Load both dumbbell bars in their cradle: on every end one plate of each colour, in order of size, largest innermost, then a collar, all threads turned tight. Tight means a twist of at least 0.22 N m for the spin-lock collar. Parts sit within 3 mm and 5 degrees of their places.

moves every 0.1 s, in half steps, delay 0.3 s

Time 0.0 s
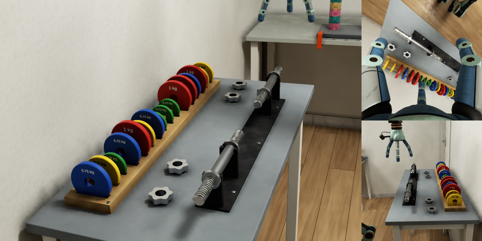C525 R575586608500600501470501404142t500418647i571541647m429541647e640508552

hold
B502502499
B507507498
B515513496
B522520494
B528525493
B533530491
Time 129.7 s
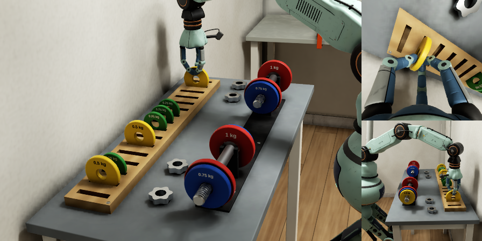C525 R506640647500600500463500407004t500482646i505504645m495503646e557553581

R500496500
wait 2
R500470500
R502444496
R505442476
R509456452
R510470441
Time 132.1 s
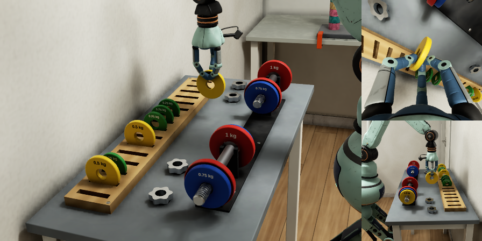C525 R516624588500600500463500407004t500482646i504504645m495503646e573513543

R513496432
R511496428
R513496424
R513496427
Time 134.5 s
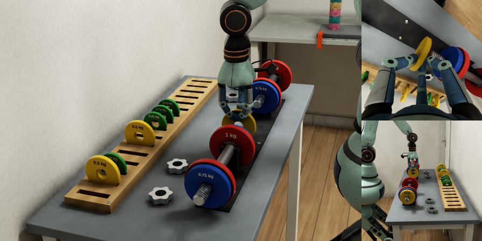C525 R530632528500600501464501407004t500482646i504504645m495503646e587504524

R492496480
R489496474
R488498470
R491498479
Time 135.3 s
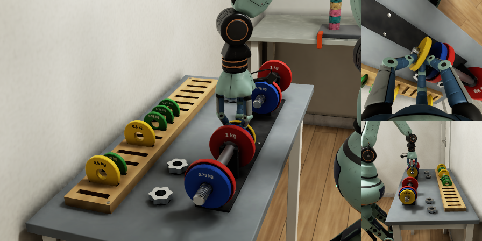C525 R527633519501600501464501407004t500482646i504504645m495503646e584505522

Rt500508497i490494494m509494494
Rt500499500i501500500m499501500
Rt500497500i503501500m498501500
Rt500496499i504502499m497502499
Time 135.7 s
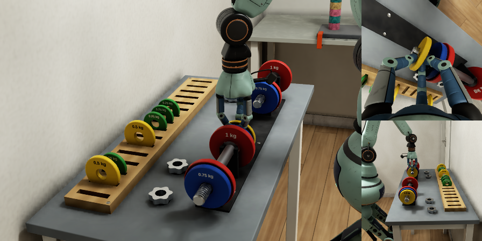C525 R527633519500600501464501407005t500481646i505504646m494504646e583505522

Rt500495499i512506500m489507499
Rt500495500i514507501m487508500
Rt500500501i513508501m487509500
R500496497t500504501i510507501m490508501
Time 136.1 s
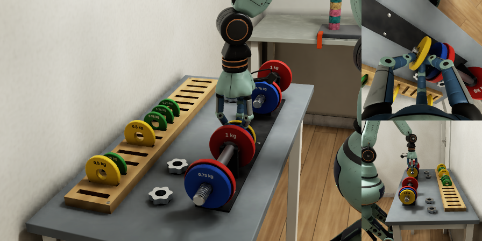C525 R527633519500600501464501407014t500476646i509505645m490505645e584504522

R499476496t500506500i506506501m493507501
R501456501t500494500i512510500m487511500
R511460526t500484500i518513499m481515499
R520480550t500484500i511506500m490507500
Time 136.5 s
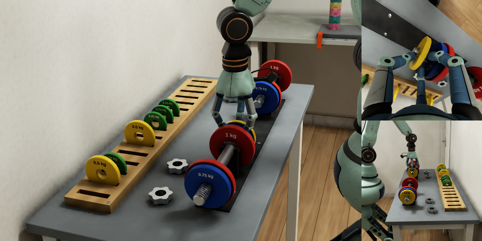C525 R527631519500600501464501407033t500478647i523512646m477511645e586504522

R523502561499502501500t500492500i502501501m498500501
R521522557499504501500i497497501m504497501
R513548534m503497501
R504566510
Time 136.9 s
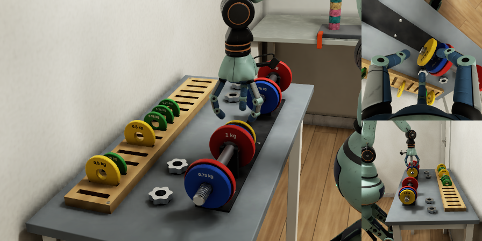C525 R530626528500600500464500407065t500462647i536521646m464522646e592502523

R497566491
R495554483
R491530476
R488508470
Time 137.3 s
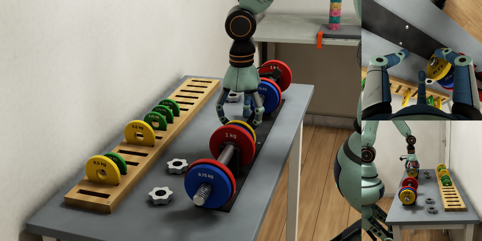C525 R532638532500600500463500407060t500462647i533519647m467519647e583505525

R485500467i499501500m501501500
R488500470
R492500480i499502500m501502500
hold
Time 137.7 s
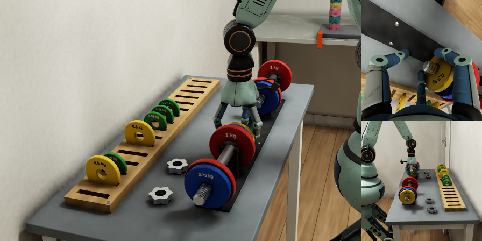C525 R529642526500600500463500407060t500462647i533518647m466518647e578507524

Ri500506500
Rm502505500
Ri500507501
R500490503i501508501m502506500
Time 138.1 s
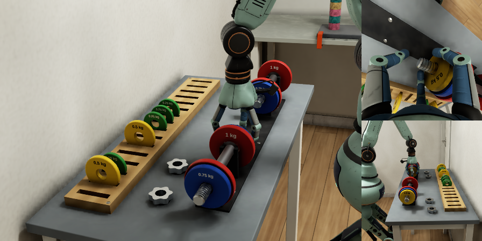C525 R528642524500600499463499407058t500462647i533514646m466516647e577507524

R507472516i501509501m502507500
R509452521501504499500t500511500i489498500m510497500
R505440517501514499500t500507498i491494497m507494498
R494436508500528500500t500517494i478485491m520485492
R480440497500546500500t500505500i497497500m503497500
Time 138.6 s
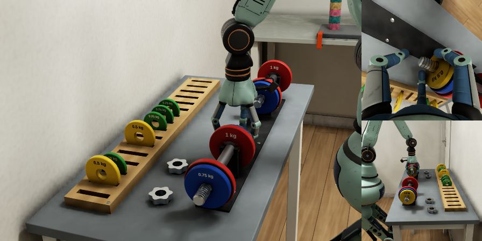C525 R529638526500600500463500407060t500462647i533521647m469521646e583505524

R468446489501558499500t500500502i501500503m499500503
R455458485501560499500t500497502i503502503m497501503
R445470483500562500500t500511496i486492494m514491494
R440478480500564500500t500503499i496498498m504497498
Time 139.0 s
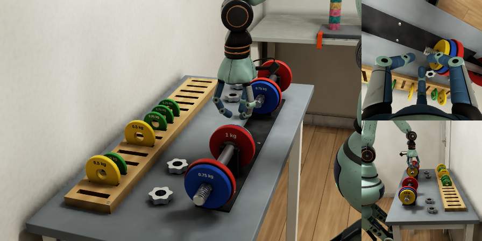C525 R527625527500600500439500420029t500476645i519511644m481511644e591502523

R438484479500564500500t500498502i504502502m496503502
R435488479500564500500t500494503i509505504
R435494479499564501500
R437498480499562501500
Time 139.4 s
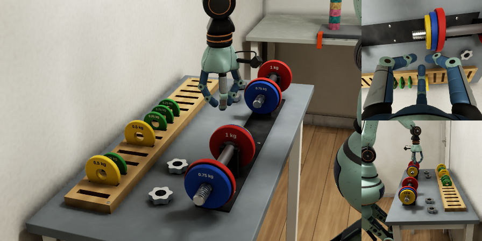C525 R515618523500600501410500457019t500479644i514508643m486508643e584504523

R435500479500562500500
R435502479500562500500
R433506476501566501500
R430508476501570501500
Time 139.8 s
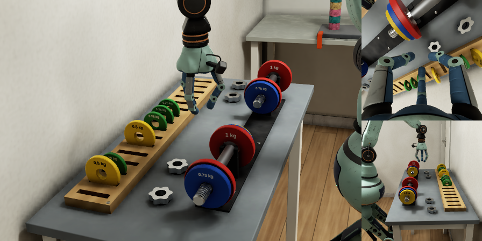C525 R501617518500600500400500503034t500475647i521512646m479513647e573509522

R427508476499572501500
R430510476499568501500
R434512477500564500500
R438512479501562501500
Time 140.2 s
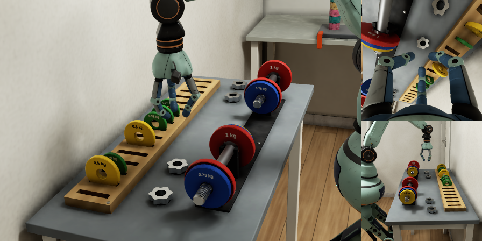C525 R486618513501600500414500551034t500475647i522513646m478513647e561516519

R438514479501562501500
R435514479501564501500
R435516479500566500500
R435518479499566501500
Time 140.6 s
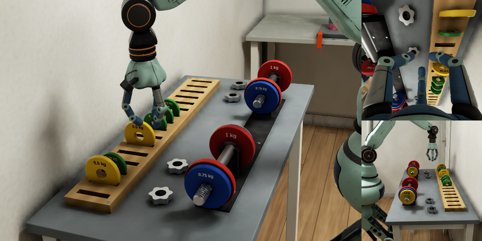C525 R472620508500600500448500585034t500475647i522513646m478513647e550525516

R437520480500562503500
R442520480501560501500
R447522482500556500500
R455524485500548500500
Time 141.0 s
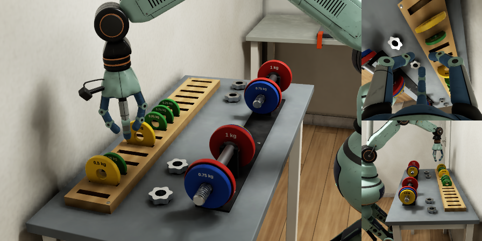C525 R458624503500600500494500600034t500475647i522513646m478513647e539537513

R469520488501536501500
R486510494
hold
R501498501499500501500
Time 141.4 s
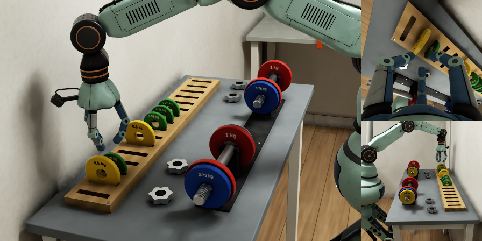C525 R447629500501600500533500594034t500475647i522513646m478513647e531549511

R500500500
R500500500500500500500
R500510500
R499526501
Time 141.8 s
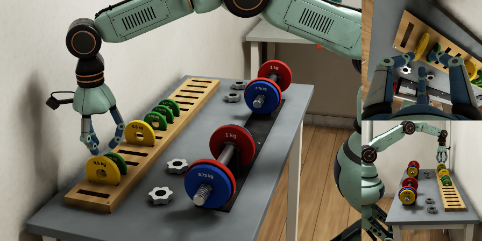C525 R446630499500600500537500593034t500475647i522513646m478513647e531549511

R499540501t500505500i496498500m504497500
R499544501
R499536501t500505500i496498500m505497500
R500518500t500505500i496497500m505497500
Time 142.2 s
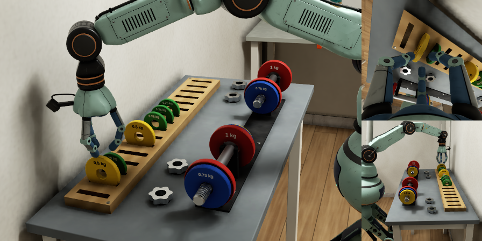C525 R446633499500600500537500593034t500475647i522512646m478513647e530551511

Rt500500499i496497500m505497500
Rt500499500i496497500m505497500
Ri496498500m505497500
Ri495498500m505497500
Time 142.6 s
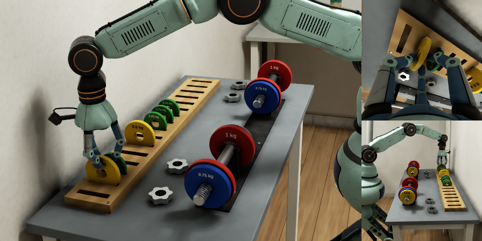C525 R446639499500600500537500593021t500481647i517510647m484509647e529553510

Ri495498500m505497500
Ri495497500m505497500
Ri495497500m506497500
Ri495497500m501499499
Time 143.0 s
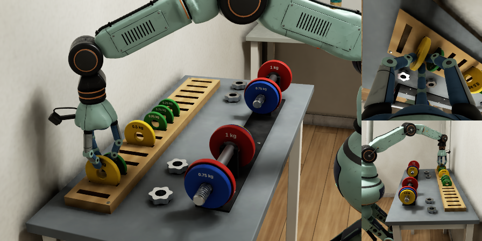C525 R446639499500600500537500593015t500479647i512507647m490506647e529553510

Rt500502499i497498499m502498498
Rt500512495i487492491m515491490
Rt500523489i476485480m527484479
Rt500530482i468481468m535480467
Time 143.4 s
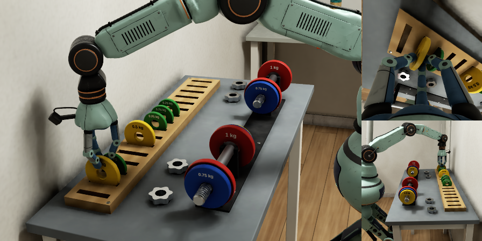C525 R446639499500600500537500593007t500480647i506504647m494504647e529553511

Rm533480467
Rm533480468
hold
R500486500
R500460500
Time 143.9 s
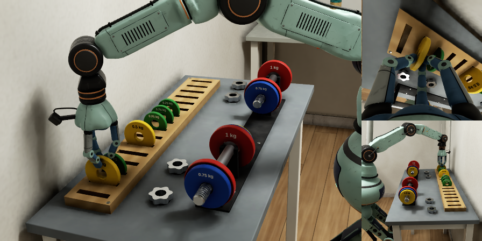C525 R446640499500600500537500593004t500482646i506503646m496503646e529553510

R506442492
R520444478
R532460464
R538474456
R541482453
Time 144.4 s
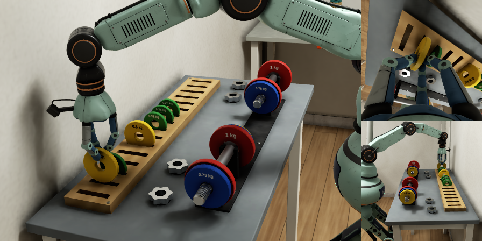C525 R447632498500600500537500593004t500482646i506503646m496503646e532548510

R541486453
R542488451
R542490451
R542490451
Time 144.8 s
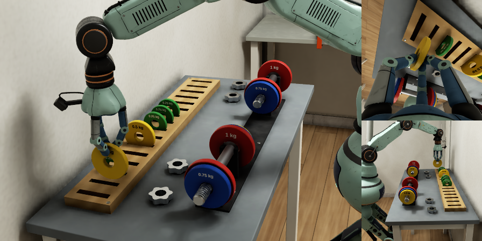C525 R455627489500600500537500593004t500482646i506503646m496503646e538539506

R545492451
R545492451
R546492450
R548492449
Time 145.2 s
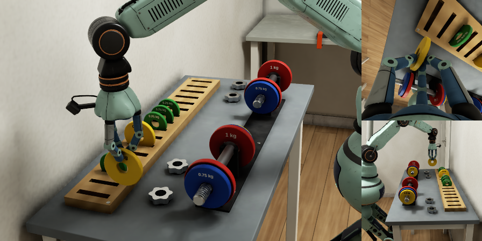C525 R464625478500600500537500593004t500482646i506503646m496503646e543533503

R551494449
R551494449
R551496449
R549496453
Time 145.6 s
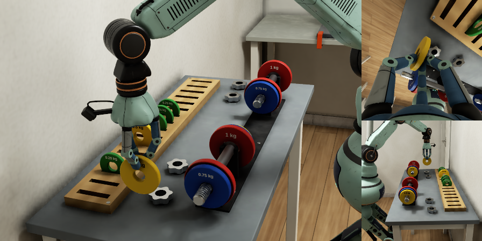C525 R474624467500600500537500593004t500482646i506503646m496503646e549528499

R548496454
R548496457
R548498460
R547500463
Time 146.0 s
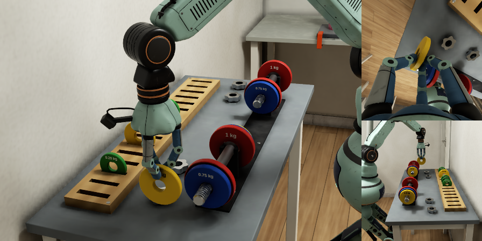C525 R485624456500600500537500593004t500482646i506503646m496503646e554524496

R549500464
R547500468500500500500
R544502477
R534500484
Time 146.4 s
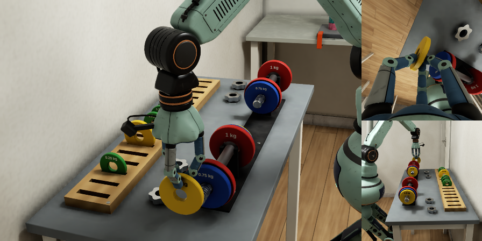C525 R496624447500600500537500593004t500482646i506503646m496503646e559521493

R516498493
hold
hold
hold
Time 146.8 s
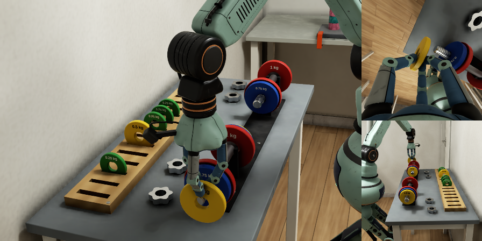C525 R504625442500600500537500593004t500482646i506503646m496503646e562519492

hold
hold
R501498499
hold
hold
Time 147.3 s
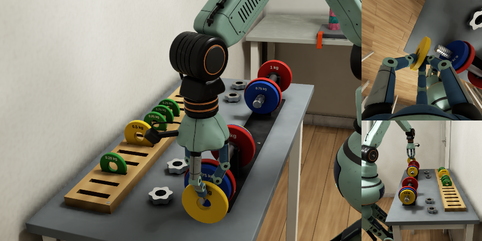C525 R504625443500600500537500593004t500482646i506503646m496503646e562519492

hold
R490514518
R479528536500502500500
R478532543
R484526541499502501500
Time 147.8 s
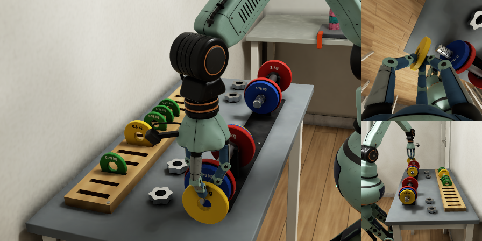C525 R503627444500600500537500593004t500482646i506503646m496503646e561520492

R498514532
R507502524
R508496520
R508496520
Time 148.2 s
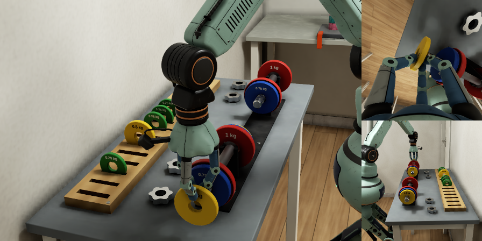C525 R500633452500600499538501592004t500482646i506503646m496503646e558521495

R512496527
R513496531
R509496521
hold
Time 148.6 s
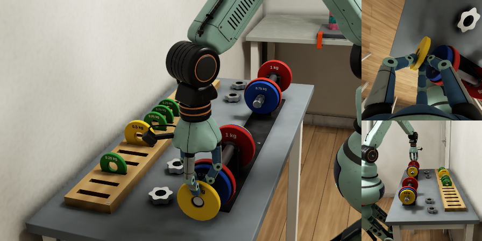C525 R502633457500600499538501592004t500482646i506503646m496503646e560519498

Ri468482469
hold
R501500501t500522488i474485478m526484477
Rt500508497i490495494m510494494
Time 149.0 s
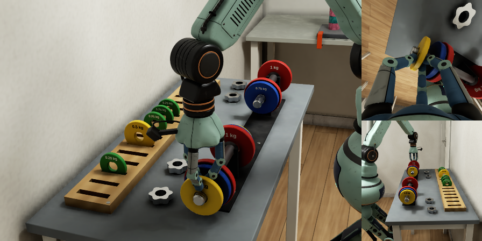C525 R503633460499600500538501592004t500482646i506503646m496503646e561517499

Rt500499500i501501500m499500500
Rt500497500i503502500m497502500
Rt500496499i504503499m496502499
Rt500495500i511507500m487508500
Rt500495500i513509501m485509500
Rt500499500i512510501m486509500
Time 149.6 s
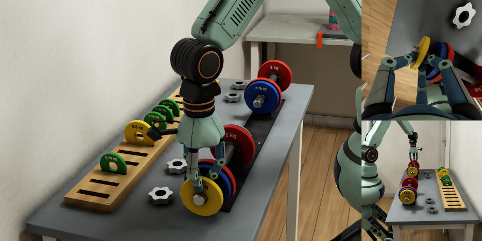C525 R503633460499600499538501592010t500477647i508503646m494504646e561517499

R501498504t500504500i509509501m489508501
R501476504t500507500i506508501m494506501
R500458500t500494500i513513500m487511500
R491462476t500484500i519516499m482514499
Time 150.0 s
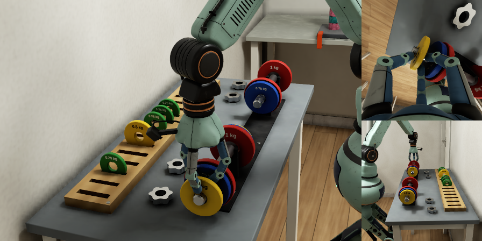C525 R503633459499600499538501592030t500474647i519508645m480509645e561517499

R480482447501498499500i511507500m490507500
R473506434t500492500i502500501m498500501
R476526443t500498500i497496501m504497501
R487548469
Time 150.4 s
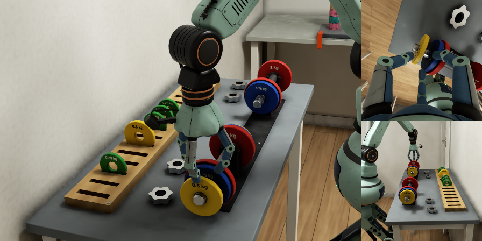C525 R502625456499600499538501592062t500466647i535522645m465521645e562517497

R497566491
R503566509i499499500
R507552519
R511530526
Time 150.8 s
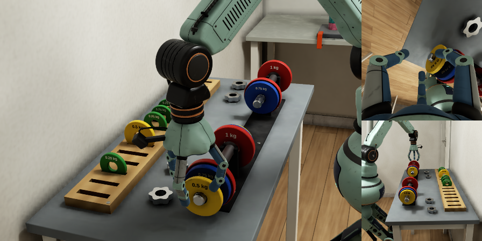C525 R498633446500600500537499593061t500462647i534520646m467520646e555524491

R513510531
R513500534
R513500531
R508500520i499502501
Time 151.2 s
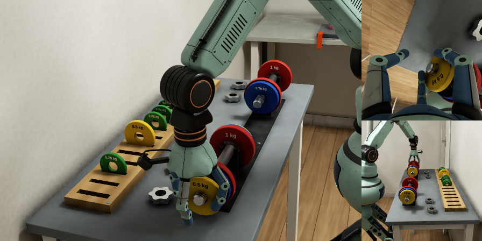C525 R499642450500600500537500593060t500462647i533518646m467518646e554525492

Rm500504501
R504500507
Ri500506500m500506501
R503498503i500507500m500507501
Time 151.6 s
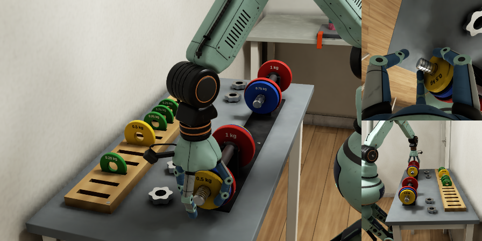C525 R501642455500600500538500593057t500462647i533514647m467514646e555523494

R497482491i500508500m500508501
R493460481t500506500i492503500m508503500
R490432487t500512500i489496500m511496500
R489416500t500507500i496496500m505496499
R488426520t500509497i490492496m511492496
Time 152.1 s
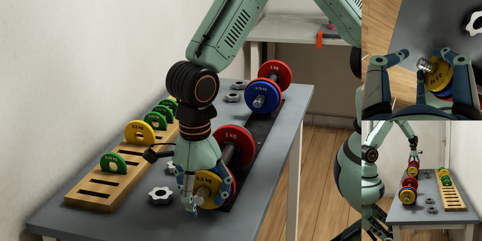C525 R501640454500600500538500593060t500462647i533519647m467519647e556523494

R485446536t500504500i497497500m503497500
R481464546t500508497i490494496m510494496
R481474552t500516494i481489491m519489491
R479480559t500502499i497498499m504498499
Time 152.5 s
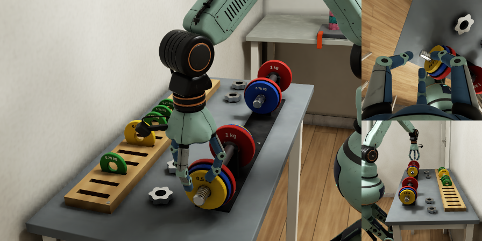C525 R498624456500600500538500593035t500474645i522513645m478512645e561517499

R477486563t500493503i508505504m491505504
R475488566
R476492567m492505503
R477496566500500500500
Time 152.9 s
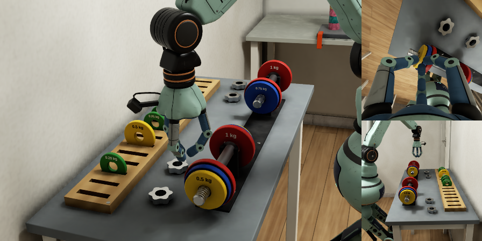C525 R494619468500600500538500593013t500482643i512507642m489506642e562516504

R478500560
R476502565
R475504569
R474504572
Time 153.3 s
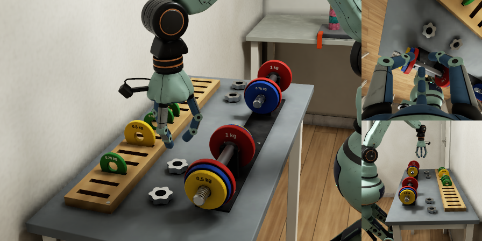C525 R488617482500600500538500593034t500475646i521513646m478513646e561516510

R475506569
R475508566
R476508562
R477510566
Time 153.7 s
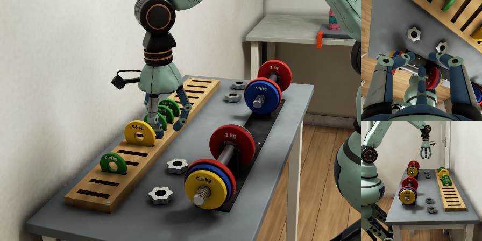C525 R483618497500600500537500593034t500475646i521513646m478513646e559517515

R476510570
R473512570
R475512566
R476514562
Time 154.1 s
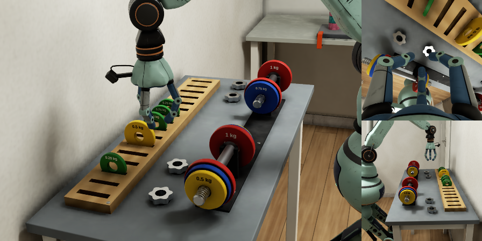C525 R477620511500600500537500593034t500475646i521513646m478513646e555520519

R479514559
R478516560
R478516560
R479518559
